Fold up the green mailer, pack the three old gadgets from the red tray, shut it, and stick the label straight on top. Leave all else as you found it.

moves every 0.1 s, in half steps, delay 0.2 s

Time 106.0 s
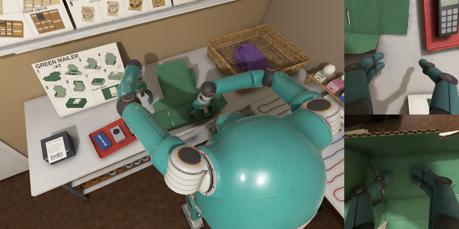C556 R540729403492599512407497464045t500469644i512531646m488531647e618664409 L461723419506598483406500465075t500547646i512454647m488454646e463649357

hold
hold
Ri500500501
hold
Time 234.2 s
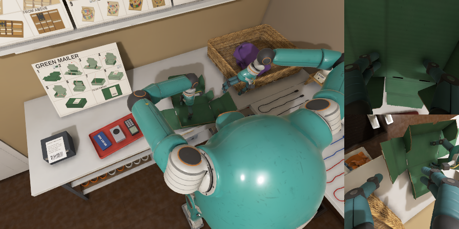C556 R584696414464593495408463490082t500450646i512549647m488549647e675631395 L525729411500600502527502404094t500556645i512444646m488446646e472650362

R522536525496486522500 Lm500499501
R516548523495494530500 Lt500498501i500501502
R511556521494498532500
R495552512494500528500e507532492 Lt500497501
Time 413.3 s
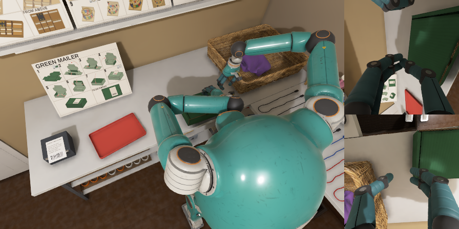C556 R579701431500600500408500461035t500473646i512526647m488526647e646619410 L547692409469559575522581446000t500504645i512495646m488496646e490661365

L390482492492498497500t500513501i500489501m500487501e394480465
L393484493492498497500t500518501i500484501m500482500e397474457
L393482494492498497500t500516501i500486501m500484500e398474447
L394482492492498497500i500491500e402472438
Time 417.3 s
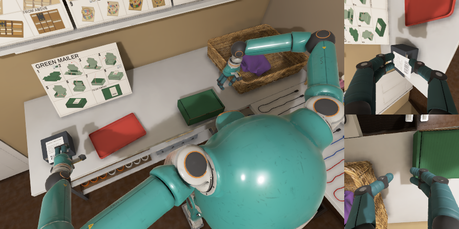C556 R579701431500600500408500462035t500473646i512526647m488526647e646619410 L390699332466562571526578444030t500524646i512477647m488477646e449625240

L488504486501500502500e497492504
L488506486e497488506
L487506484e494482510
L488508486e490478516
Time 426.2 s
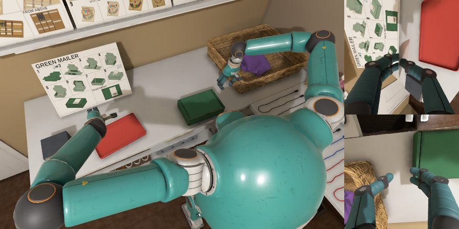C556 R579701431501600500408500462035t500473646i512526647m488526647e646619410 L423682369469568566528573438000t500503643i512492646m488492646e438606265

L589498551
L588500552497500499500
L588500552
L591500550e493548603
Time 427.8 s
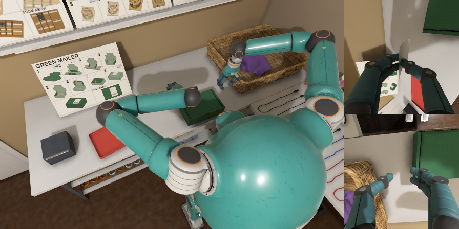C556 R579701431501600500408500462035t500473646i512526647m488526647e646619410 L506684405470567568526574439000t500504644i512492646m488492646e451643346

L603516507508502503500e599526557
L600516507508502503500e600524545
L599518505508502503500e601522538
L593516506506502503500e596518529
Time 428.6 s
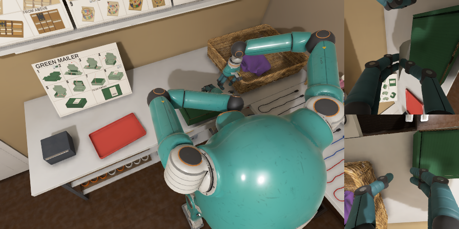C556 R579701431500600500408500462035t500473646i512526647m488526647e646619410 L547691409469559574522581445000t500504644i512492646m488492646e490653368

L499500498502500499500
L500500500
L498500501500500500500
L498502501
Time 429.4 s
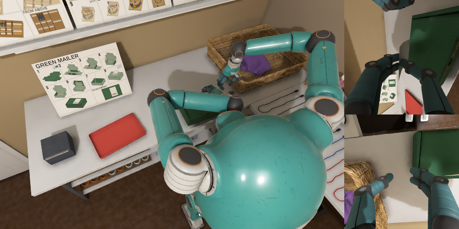C556 R579701431500600500408500462035t500473646i512526647m488526647e646619410 L546693409470559575522581446000t500504644i512492646m488492646e490654367

R459500490 L503522494
R421500478 L505522484
R405500473 L505520479
R402500472e418504516 L507520478
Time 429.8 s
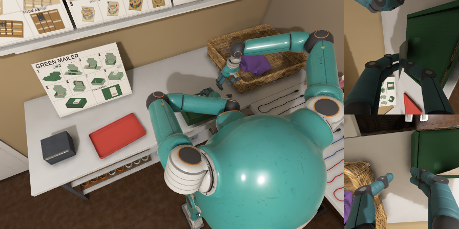C556 R575701430500600500408500461035t500473646i512526647m488526647e643619411 L546699410471559576521581445000t500504644i512492646m488492646e489657366

R405500473499502503500e417504509 L509522478
R410504474e420508506 L508524480
R425528478 L507524483
R447554480 L504526487e508512498
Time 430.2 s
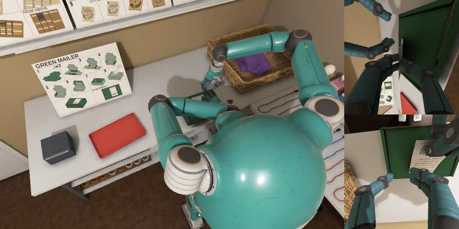C556 R555702424500600500408500462035t500473646i512526647m488526647e625621414 L548704405471559576521581445000t500504644i512492646m488492646e491661365

R473552487 L504520491
R493536495 L503516494
R503528496 L502510495
R502520499
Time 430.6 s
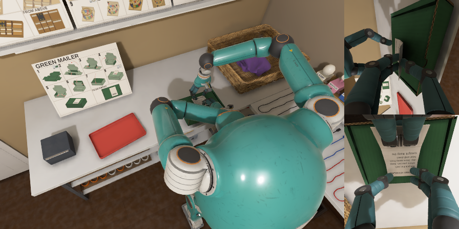C556 R543710419500600500407500462035t500473646i512526647m488526647e613627414 L549709402471559576521581445000t500504644i512492646m488492646e492664364

R500510500 L500500500
hold
hold
R525476509 L503500494t500492497i500513494m500513493
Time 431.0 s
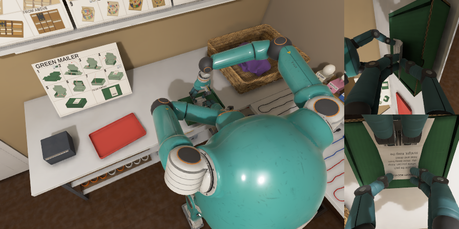C556 R543714419500600500407500462035t500473645i512526647m488526647e613629414 L549710402471559576521581445000t500504644i512492646m488492646e493665364

R551450521 L505500488t500497499i500504498m500505498
R575452527 L504498491497500499500t500501500i500499500m500499500
R591476527e580474494 L501500497491500496500t500502500i500498500m500498500
R596488529 L497502504480500492500t500503500i500497500m500497500
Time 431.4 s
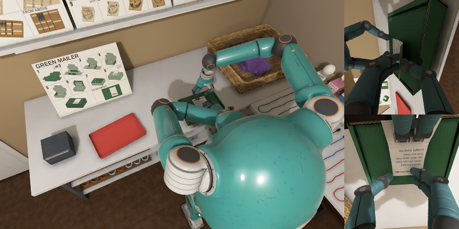C556 R548708421500600500407500462036t500473646i512526647m488526647e619626415 L549710401471559576521581445000t500504644i512492646m488492646e493665364

R594488530 L497502506470500491500t500504500i500496500m500496500
R596488529501500497500 L497502508465500489500t500510500i500495500m500494500e478490498
R596488529 L497502508464500487500t500512501
R593488528 L497500508467498488500t500512501
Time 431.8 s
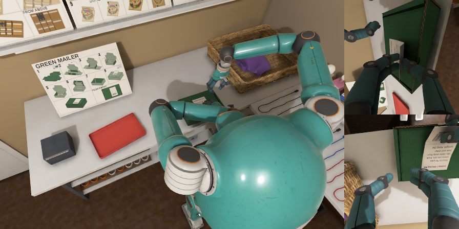C556 R568704428499600500407499462036t500473646i512526647m488526647e637621412 L550710401474570567525571434001t500507644i512489646m488489646e490665363

R588490526e564486471 L497504506467500488500t500509502i500498501m500498501
R556492516 L497504506466500486500t500505501
R519496506 L497504506464500487500
L497506506465500489500t500500501
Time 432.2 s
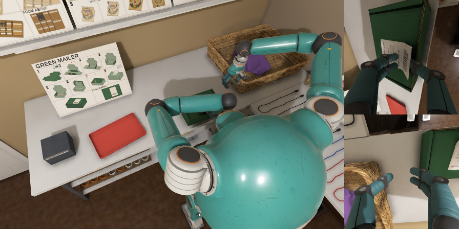C556 R588702434500600500407500462036t500473646i512526647m488526647e653618407 L549711402482587546531549419018t500520645i512485646m488484646e486664362

L497504506467500488500t500498500
L497506506467500488500t500497500
L497508508467500488500t500496500
L498508505474500489500t500496500
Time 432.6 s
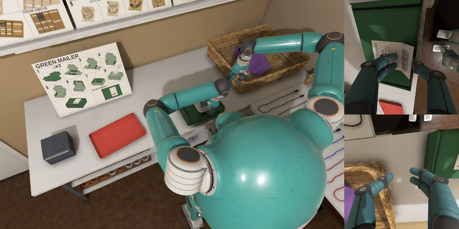C556 R591701434500600500407500462036t500473646i512526647m488526647e655618406 L549712402492597521535523409021t500522646i512484647m488484647e485664362

L499508503480500492500t500496500
L499506503484500495500t500497499
L497504504489500497500t500497499e503494505
L499504503495500498500t500497499
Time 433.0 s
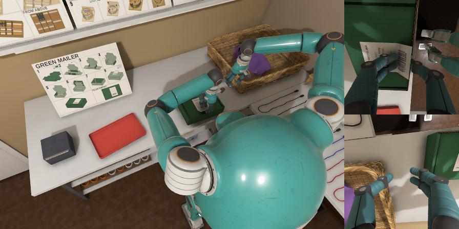C556 R591701434500600500407500462036t500473646i512526647m488526647e655618406 L549714403500600499535499407018t500519646i512484647m488484647e487665362

hold
hold
hold
L501506497t500502500i500495500m500496500
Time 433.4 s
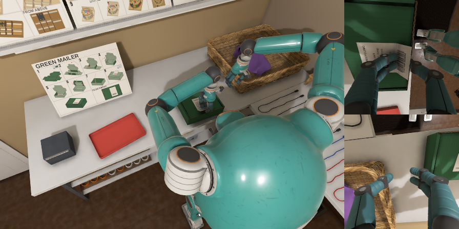C556 R591701434500600500407500462036t500473646i512526647m488526647e655618406 L549714403502600495535495407016t500517646i512484647m488484647e487664363

L500506496t500513500i500485500m500486500
L502504495t500517499i500481499m500482499
R500500500 L503502492t500518499i500480500m500481500
L504502491t500514499i500483501m500483501
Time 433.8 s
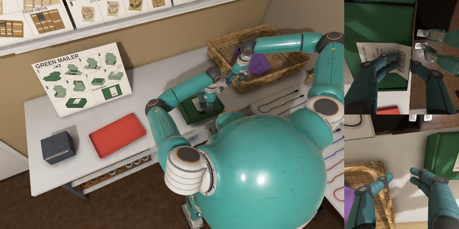C556 R591701435500600500407500462036t500473646i512526647m488526647e655618406 L549714403502600495535495407019t500519645i512483646m488482646e487664363

L503504492t500509500i500487501m500487501
L502504495t500500501i500493501m500494501
L500504496t500488499i500507500m500507500
L500504496t500478495i500517498m500517498
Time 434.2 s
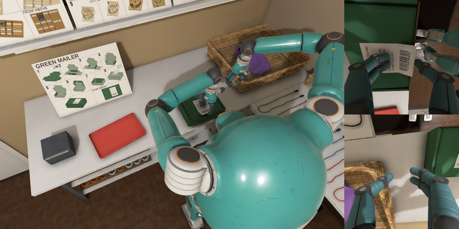C556 R591701434500600500407500462036t500473646i512526647m488526647e655618406 L550714401502600496535495407054t500537645i512465645m488466645e487664362

L501504493t500473492i500523496m500524496
Lt500481494i500518496
Lt500514505i500492503m500491503
Lm500485504
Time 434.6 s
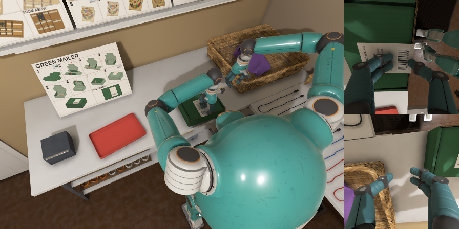C556 R591702435500600500407500462036t500473646i512526647m488526647e655618406 L550714400502600495535495407013t500513639i512482643m488483643e487665362

Li500486504
L500502500m500492501
Li500493501m500494501
Li500493501m500494501
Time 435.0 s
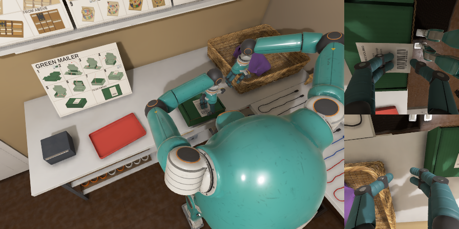C556 R591701434500600500407500462036t500473646i512526647m488526647e655618406 L550714400502600495535495407037t500529645i512475646m488474646e487665362

L497492506i500493501
L492482515497500499500i500493501m500495501
L484474542489500497500i500498501m500499501
L473476570481500494500i500502500m500502500
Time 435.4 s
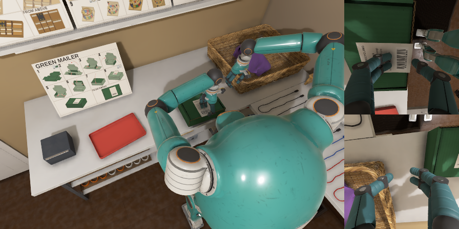C556 R591701434500600500407500462036t500473646i512526647m488526647e655618406 L550713400502600495535495407044t500531646i512470646m488469647e487664362

L472488577478500493500
L475500574481500494500
L478506566486500494500
L482514548488500495500i500501500
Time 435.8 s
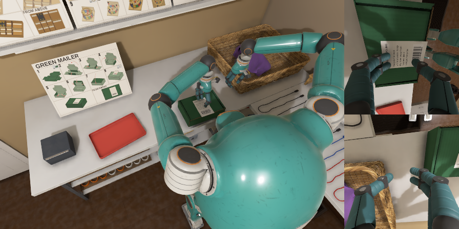C556 R591701435500600500407500462036t500473646i512526647m488526647e655618406 L545709412506598483535482408045t500531646i512469647m488469647e492658367

L485524537488500495500
L490526523492500497500
L496526509
L499524503
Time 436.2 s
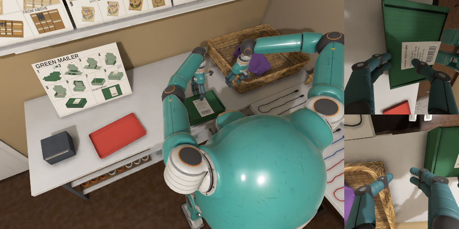C556 R591701434500600500407500462036t500473646i512526647m488526647e655618406 L541712424511595471533469411044t500531646i512470647m488470647e510651371

L498518501
L498510501500500500500
hold
hold
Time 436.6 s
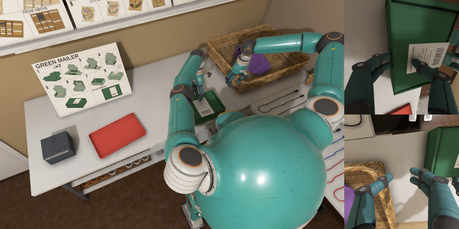C556 R590701434500600500407500462036t500473646i512526647m488526647e655618406 L540716424511595471533469411044t500531646i512470647m488470647e512652370

hold
hold
L500504500t500495500i500505500m500505500
hold
Lt500494500i500505500m500505500
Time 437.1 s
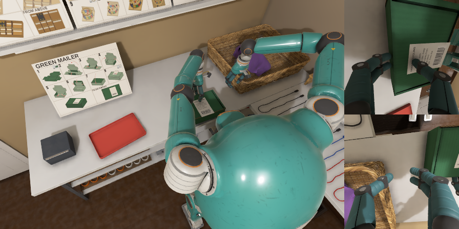C556 R591701434500600500407500462036t500473646i512526647m488526647e655618406 L540717425511595471533469411044t500531646i512470647m488470647e513651371

L499504503i500500499m500501500
Lt500493499
L498504505
hold
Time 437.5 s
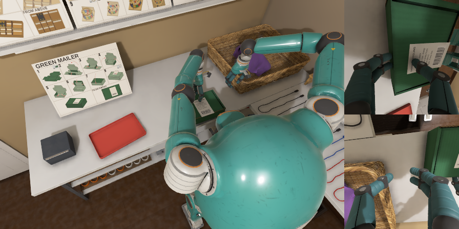C556 R591701434500600500407500462036t500473646i512526647m488526647e655618406 L540716425511595471533468411041t500531646i512471647m488472647e514651371

L498504505
L497502506t500493499
hold
L498502505i500503500m500505499
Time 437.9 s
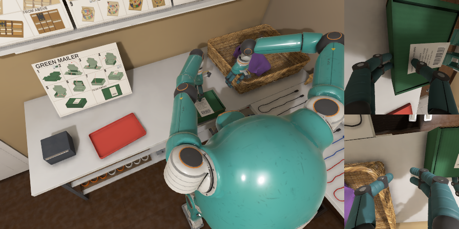C556 R591701434500600500407500462036t500473646i512526647m488526647e655618406 L540716425511595470533468411040t500529646i512471646m488472647e516650371

L498502505t500484495i500511498m500513497
Lt500475490i500519495m500520494
Lt500473488i500520494m500520493
Lt500481492m500517494
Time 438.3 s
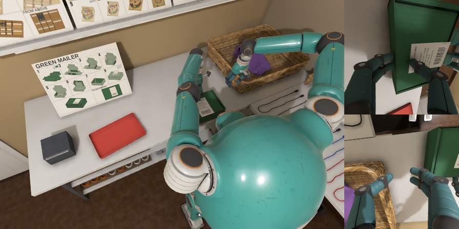C556 R591701434500600500407500462036t500473646i512526647m488526647e655618406 L540716426511595471533469411027t500522644i512477645m488479646e518649371

Lt500492499i500510498m500512497
Lt500502504i500502501m500503500
L501494502t500507506i500498502m500499502
L501486502t500509506i500497502m500498502
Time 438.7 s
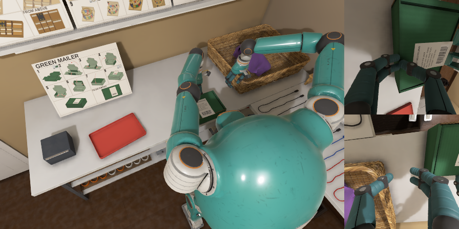C556 R591701434500600500407500462036t500473646i512526647m488526647e655618406 L539716426511595471533469411000t500503637i512488643m488490643e519648371

L504478500504498503500t500506504m500499502
L503478489508498503500t500511503i500494502m500492502
L502482481511498503500
L502482478509498504500
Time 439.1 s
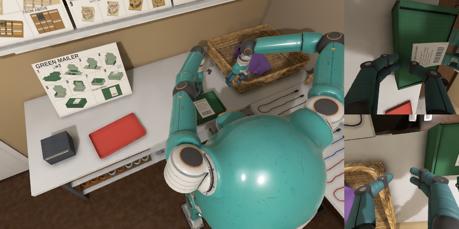C556 R591701435500600500407500462036t500473646i512526647m488526647e655618406 L540712426510596473534471410007t500511643i512486645m488488645e515648371

L506480481508500503500
L507480483508500503500e461500495
L510482472514500506500
L516486458524500508500
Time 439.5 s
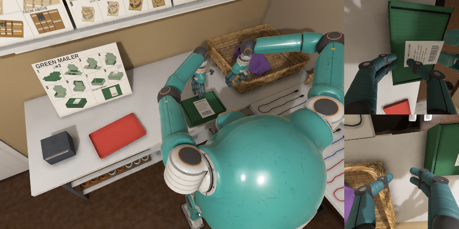C556 R591701435500600500407500462036t500473646i512526647m488526647e655618406 L541708422507598481535479409021t500519645i512482646m488481646e500653369

L520488447530500509500
L522488442531500511500
L523490441533500512500
L523492441533500512500e480500492
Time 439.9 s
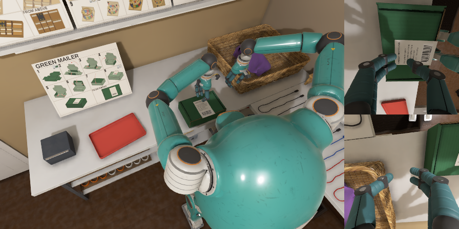C556 R590701434500600500407500462036t500473646i512526647m488526647e655618406 L544704413500600500537500407021t500520645i512481646m488481646e489656366

L522500446531500513500e489484501
L518510452531500513500e500484504
L515518456531500513500e511500503
L516520458531502513500e521504505
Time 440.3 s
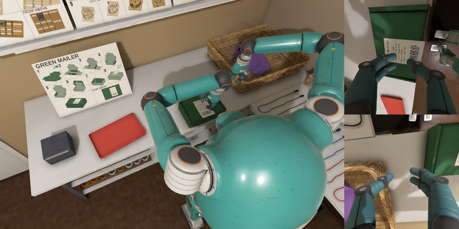C556 R591701434500600500407500462036t500473646i512526647m488526647e655618406 L549704402490596525535527410021t500520645i512481646m488481646e484655365

L516532462532502510500e528496510
L512550471532500510500e534504509
L506548486525500509500
L500530500
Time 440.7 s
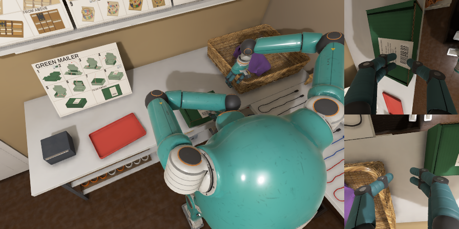C556 R591701434500600500407500462036t500473646i512526647m488526647e655618406 L552712393480584551531554422021t500520645i512481646m488481646e490656367

L496516509
L493506517
L492502520
L491500525
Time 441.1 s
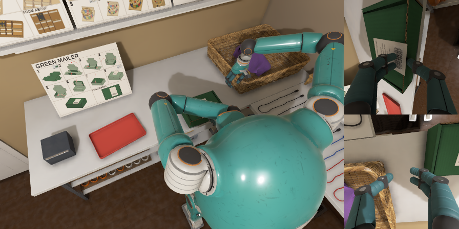C556 R591701435500600500407500462036t500473646i512526647m488526647e655618406 L552716394479581555529559425021t500520645i512481646m488481646e491658367

L491502525
L491502525
L491500522
L494500514t500500501
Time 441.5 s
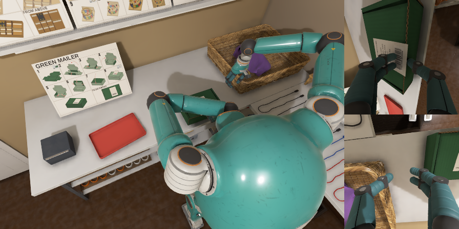C556 R591701434500600500407500462036t500473646i512526647m488526647e655618406 L550716399479581554529559424022t500520645i512481646m488481646e489657366

L497500508
L498500505
hold
hold
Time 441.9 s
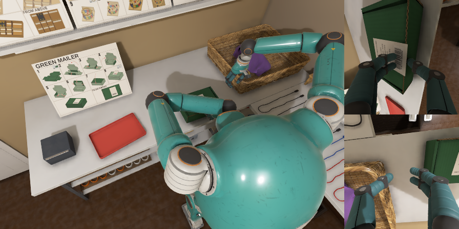C556 R591701434500600500407500462036t500473646i512526647m488526647e655618406 L549716402479581555530559425022t500521646i512481646m488481646e488656366

L500502500
hold
Lt500499499
R475502499t500509500i500495500m500495500 L501498502t500499499
R433504497500498500500t500510500 L504492503500498500500t500499499
R405508495t500506500i500495500m500495500 L502488504
R397514493t500504500i500495500m500495500e414512529 L500486500e502486504
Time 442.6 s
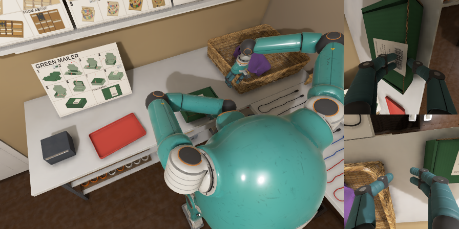C556 R589702434500600500407500462033t500475646i512525647m488525647e653618407 L549716402479581555529559425022t500520646i512481646m488481646e488656366

R402526485i500495500m500495500e414516525 L500486500
R411542476t500502499i500499499m500499499e422528518 L499486503
R439542478t500507497i500495498m500495498e443528512 L497490504
R472518490t500502499i500498499m500498499 L497488506503500501500
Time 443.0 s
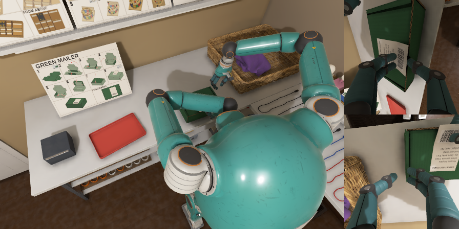C556 R567705432501600500408501461019t500482646i512519647m488519647e635622413 L549713402478581555530559425021t500520645i512481646m488481646e489654367

R494504497t500505498i500496499m500496499 L497492508505500502500
Rt500507498i500494499m500494499 L498494510508500503500
Rt500508497i500494498m500494498 L498496510509500504500
Rt500505499i500496499m500496499 L497498508509500504500
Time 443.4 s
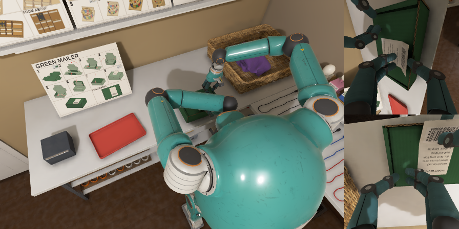C556 R559710429501600500408501462012t500487644i512515645m488515645e627625414 L548711404478580556530560426021t500520645i512481646m488481646e488653367

Rt500491503i500504502m500504502 L497498506
Rt500490504 L497500504503500501500
hold
hold
